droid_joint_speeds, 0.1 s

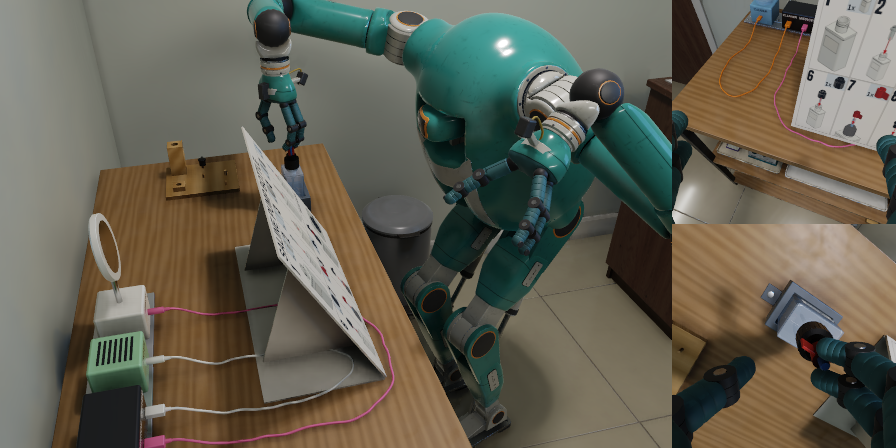R joints 114 68 -67 113 103 -94 -39, 459 -148 957, 1 3 -100, -36 93 3, 40, tips 0 -29 145, 12 30 147, -12 27 147. L joints 7 68 68 141 -102 94 -60, 392 435 1056, 79 4 -61, 3 -100 -3, 126, tips 0 75 145, 12 -74 147, -12 -74 147. Torso joints 388. Base. Camera 932 1006 1542, -39 -74 -55, -88 47 -2

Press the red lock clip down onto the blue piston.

[0.07, 0.01, 0.05, -0.03, 0.07, -0.08, 0.00, 0.65, 0.000, 0.000, 0.000, 0.000, -0.016, -0.002, 0.000, 0.012, 0.001, 0.00, -0.01, 0.01, 0.00, 0.00, 0.00, -0.01, 0.00, 0.000, 0.000, 0.000, 0.000, 0.000, 0.000, 0.000, 0.000, 0.000, 0.001, 0.000, 0.000, 0.00]
